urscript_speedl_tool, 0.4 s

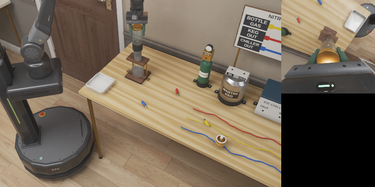R -24 873 1306, 0 100 0, -100 0 3, 57. Base. Camera 1184, 0 72 70, 100 1 0

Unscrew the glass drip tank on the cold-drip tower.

speedl(in_tool([0.000, 0.001, -0.001, 0.00, -0.01, -2.26]), a=5)
rq_move(146)
set_base([0.000, 0.000, 0.000])
